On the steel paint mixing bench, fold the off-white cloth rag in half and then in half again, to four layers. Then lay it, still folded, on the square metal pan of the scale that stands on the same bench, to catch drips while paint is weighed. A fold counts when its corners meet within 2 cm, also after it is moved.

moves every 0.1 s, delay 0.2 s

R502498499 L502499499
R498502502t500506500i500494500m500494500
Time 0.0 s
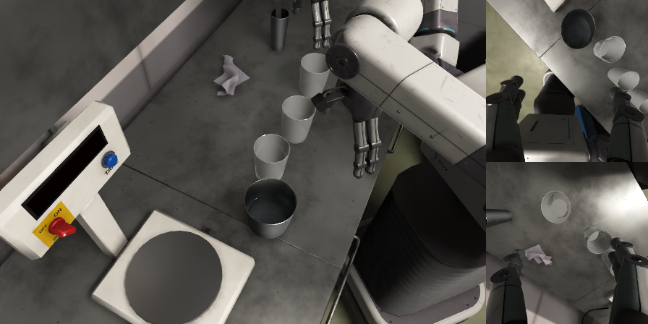C555 R545641460500600500535500406126t500425646i512574647m488574647e626607503 L550629362500600500465500594126t500575645i512426647m488426647e613597296

R492508506500499500500t500512500i500489500m500489500
R487514509t500511500i500489500m500489500
R485516510500499500500t500510499i500490499m500490499
R485516510500499501500t500507500i500489500m500489500
R485516510500499501500t500506500i500489500m500489500
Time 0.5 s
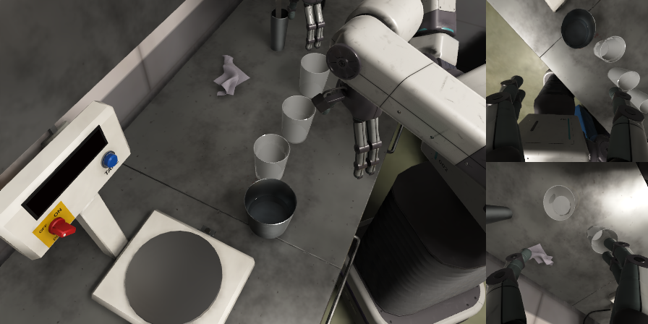C555 R540647463501600500536500407106t500438646i512561647m488561647e623609504 L550629362500600500465500594126t500575645i512426647m488426647e613597296

R485516510500498501500t500505500i500488500m500488500 L502498499
R485516510t500506500i500489500m500489500
R484517511501499500500t500507500i500489500m500489500
R485516511501499500500t500508500i500488500m500488500
R485516510t500509500i500488500m500488500
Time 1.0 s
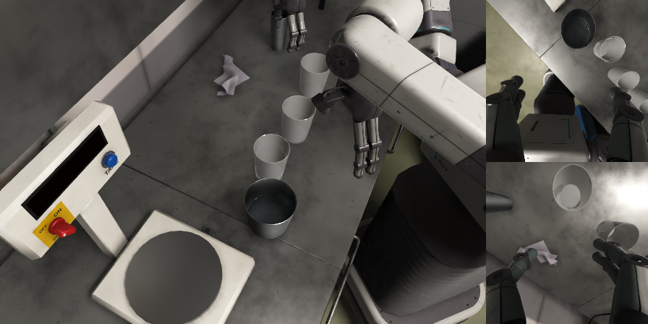C555 R532655468500600500538500407083t500446646i512546647m488546647e618611506 L550629362500600500465500594126t500575645i512426647m488426647e613597296

R485516510500499501500t500509500i500488500m500488500
R485516510500498501500t500509500i500489500m500489500
R485516510t500509500i500495500m500495500
R485516510500499500500t500511500i500496500m500496500
R485516510500499500500t500512500
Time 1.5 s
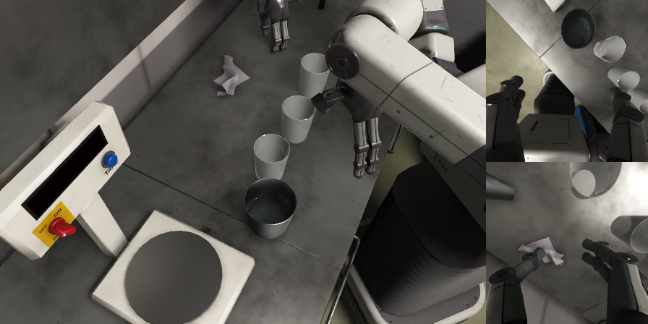C555 R523664474500600500540500408054t500459646i512530647m488530647e612614507 L550629362500600500465500594126t500575645i512426647m488426647e613597296

R485516511t500503499i500495499m500495499
R485516511500499501500t500511497i500489497m500489497
R485516510500498501500t500503499i500499499m500499499
R485516510i500503501m500503501
R485516510501499500500t500499501
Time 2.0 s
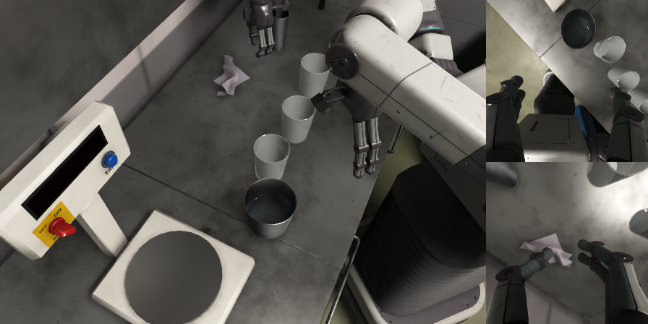C555 R513675480500600499542499409031t500473644i512521645m488521645e604618509 L550629362500600500465500594126t500575645i512426647m488426647e613597296

R485516510501499500500t500499501
R486515509
R487513509500499501500
R492509506
hold
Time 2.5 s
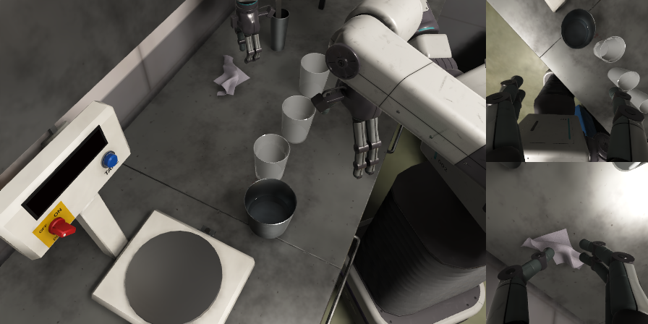C555 R506683485500600500543500410038t500472645i512527647m488527647e598621509 L550629362500600500465500594126t500575645i512426647m488426647e613597296

hold
R502497499
hold
hold
hold
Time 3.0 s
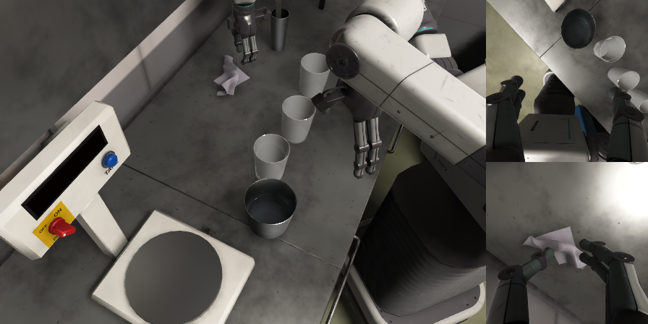C555 R504684486500600500544500410038t500472645i512527647m488527647e596623509 L551629362500600500465500594126t500575645i512426647m488426647e613597296

hold
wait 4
R503497499
hold
R503497499
hold
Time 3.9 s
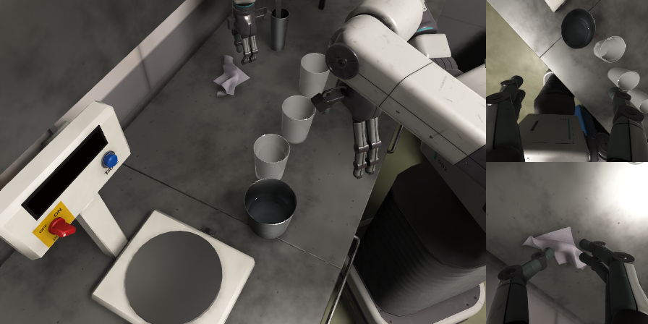C555 R504684486500600500544500410038t500472645i512527647m488527647e597623509 L550629362500600500465500594126t500575645i512426647m488426647e613597296

hold
R502507501
R502517503499499499500
R503526504498499499500
R502528504498500499500
R503527503
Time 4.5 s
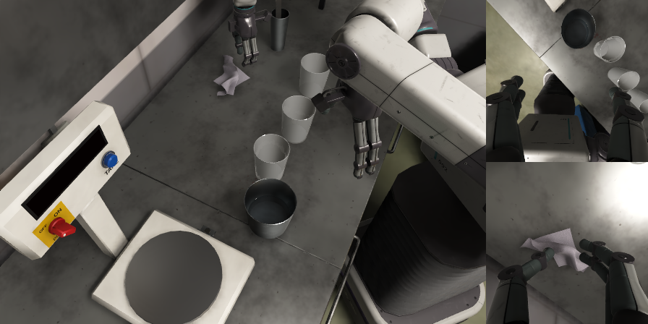C555 R505688486500600500544499410038t500472645i512527647m488527647e597624509 L550629362500600500465500594126t500575645i512426647m488426647e613597296

R502524501
R502518500
R502512499
R502508499
R502507499
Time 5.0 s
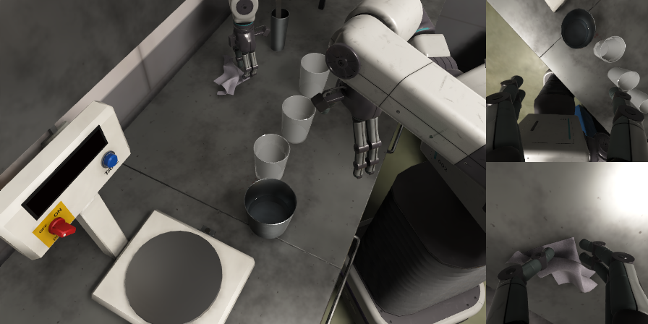C555 R505701488502600498544497410038t500472645i512527647m488527647e595629511 L550629362500600500465500594126t500575645i512426647m488426647e613597296

R502504500
hold
hold
hold
R501500499
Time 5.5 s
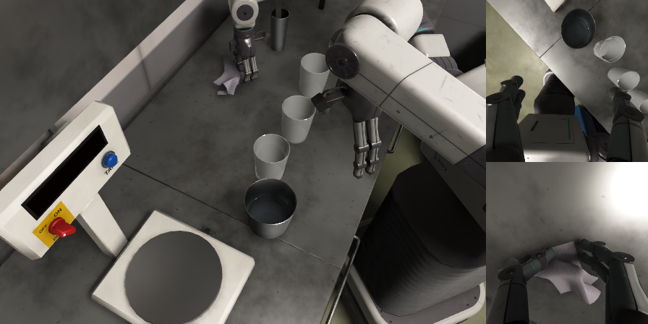C555 R505705488501600498544497410038t500472645i512527647m488527647e595630511 L550629362500600500465500594126t500575645i512426647m488426647e613597296

R501501499
R502501500
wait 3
Ri500499499m500499499
R502502499t500503499i500496499m500496499
Rt500501501i500497500m500497500
Rt500504500i500496500m500496500
Rt500503501
Rt500501500i500499500m500499500
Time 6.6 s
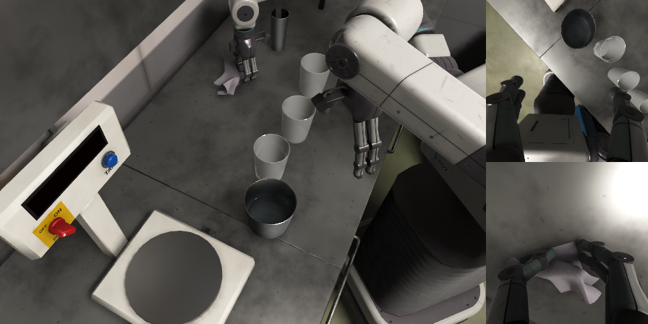C555 R505705488501600498544498410033t500474645i512524646m488524646e595630511 L550629362500600500465500594126t500575645i512426647m488426647e613597296

Rt500505499i500496499m500496499
Rt500499500i500500501m500500501
Rt500503500i500497500m500497500
Rt500506499i500495499m500495499
R502501500t500509498i500493498m500493498
Rt500508498i500493498m500493498
Rt500506499i500494499m500494499
Rt500505499i500494499
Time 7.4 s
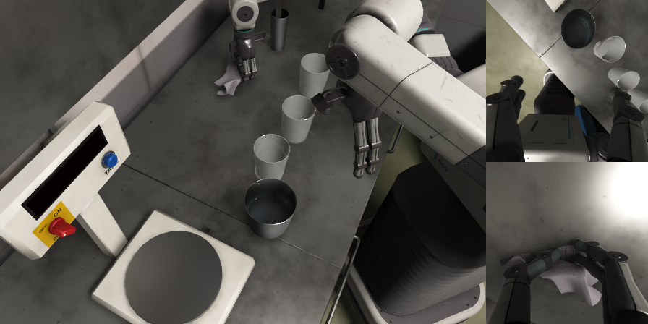C555 R505706488501600498544498410016t500484643i512517645m488516645e595630511 L550629362500600500465500594126t500575645i512426647m488426647e613597296

Rm500496499
Rt500505499i500494499m500496499
hold
hold
Rt500506498i500493498m500496499
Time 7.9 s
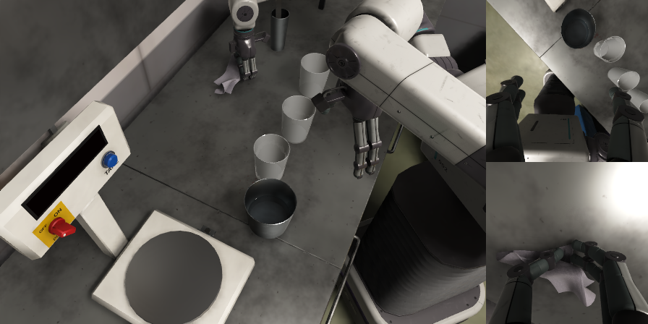C555 R505706487501600498544497410010t500486643i512515645m488512645e595630511 L550629362500600500465500594126t500575645i512426647m488426647e613597296

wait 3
Rt500506498
hold
hold
Ri500492498
hold
Rm500496499
Rt500507498
hold
hold
Rm500496499
R501500500t500512495i500488496m500492497
Rt500513494i500487495m500491497
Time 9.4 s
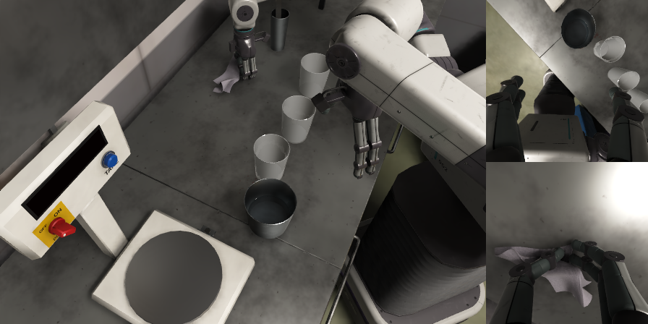C555 R505706487501600498544497410008t500487644i512515646m488510645e595630511 L550629362500600500465500594126t500575645i512426647m488426647e613597296

R502499500t500513494i500486495
R502499499t500508496i500489496m500495498
Rt500506498m500495498
Rt500492505i500506504m500505504
Rt500495505i500503504m500502504
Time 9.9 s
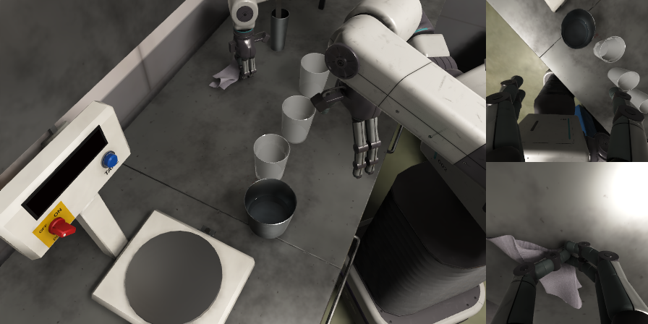C555 R505706488502600498544497410000t500496640i512504643m488504643e595630511 L550629362500600500465500594126t500575645i512426647m488426647e613597296

Rt500497504i500501503m500501503
Rt500501502i500499502m500497501
Rt500503501i500497501m500495500
R502499500t500504501i500496501m500495500
Rt500505500i500496500m500496500
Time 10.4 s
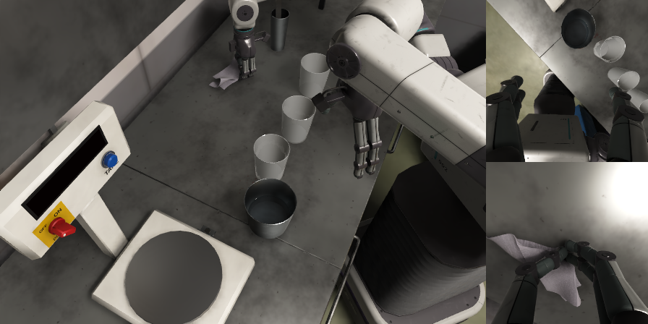C555 R505705487501600498544497410000t500493645i512505646m488505647e595630511 L551629362500600500465500594126t500575645i512426647m488426647e613597296

Rt500503499i500498500m500497499
Rt500510495i500493497m500491496
R502500499t500516491i500488494m500486493
Rt500518490i500486493m500485492
hold
R501495500t500515492i500489495m500488494
R501486500t500513493i500490495m500489495
R501477499t500511494i500492496m500491496
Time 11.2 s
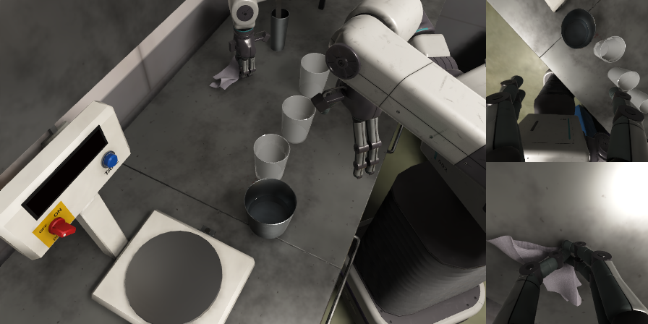C555 R505705487501600498544497410000t500497645i512501646m488501646e595630511 L550629362500600500465500594126t500575645i512426647m488426647e613597296

R500471497t500498498i500504499m500504499
R497469494t500484500i500517500m500517500
R494470491t500482500i500522500m500523500
R492474489t500481501i500521501m500521500
R493479490t500487501m500513500
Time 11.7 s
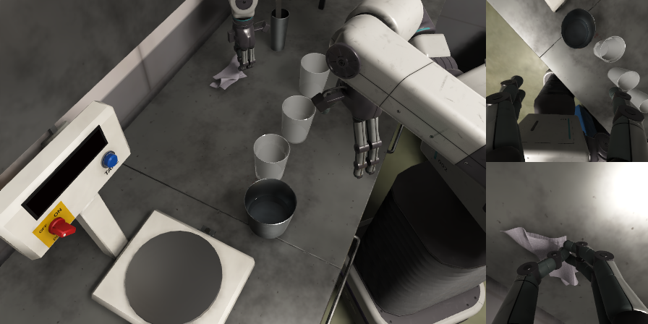C555 R504695486501600498544497410000t500494644i512505645m488505646e595627510 L551629362500600500465500594126t500575645i512426647m488426647e613597296

R495485493
R499491496
hold
hold
hold
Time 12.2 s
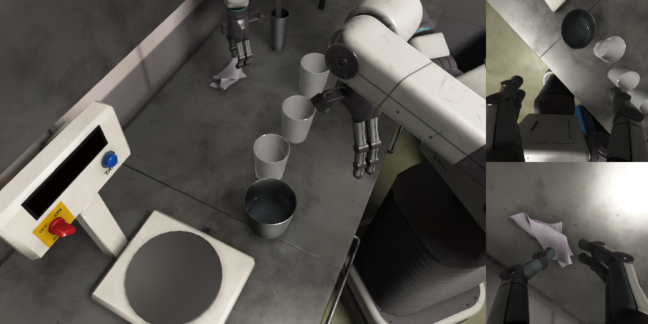C555 R500686482502600498544497410035t500473646i512525647m488525646e591624507 L550629362500600500465500594126t500575645i512426647m488426647e613597296

hold
R500501499499500503500
R498504498497500507500
R496507497495500511500
R494509496494499514500
R493510495494499516500
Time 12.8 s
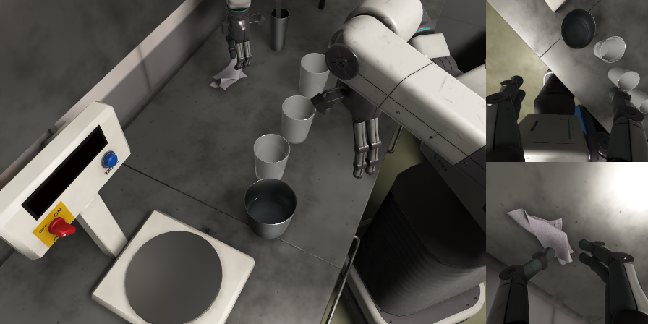C555 R499687482495600495545498411036t500473646i512526647m488526646e593626509 L550629362500600500465500594126t500575645i512426647m488426647e613597296

R494511494494500516500
R495509494495500513500
R496507496496499510500
R496509497497499507500
R496511497
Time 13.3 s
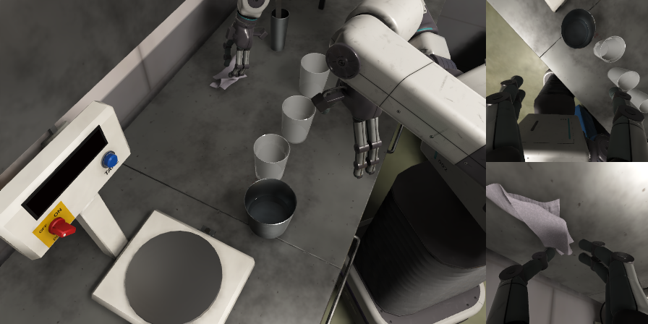C555 R495693479471594485546500411036t500473646i512526647m488526646e602631514 L551629362500600500465500594126t500575645i512426647m488426647e613597296

R496512496
R496512496
R496512497
R496511497
R499506499
